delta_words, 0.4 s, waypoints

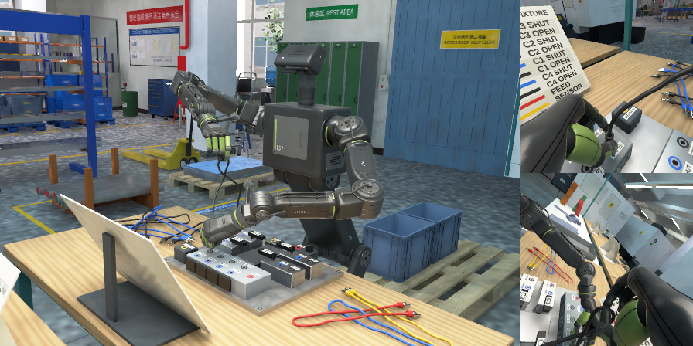R -98 299 1417, 17 91 -38, 34 -42 -84, 0, tips 18 36 106, 19 52 108, 6 45 63, -10 43 56, -22 41 51. L -128 521 1320, -21 83 52, 96 9 25, 3, tips 15 -35 124, 15 -63 125, 7 -45 63, -10 -43 56, -22 -42 51. Base. Camera 612, 1 23 97, 100 -3 0

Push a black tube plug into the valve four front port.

R right 0 tipaway 0t500506497i501493496m500500501r500500500l500500500 L up 1 tipaway 0 open 5t501505500i500499500m500501505r500502504l500502504 B500500500
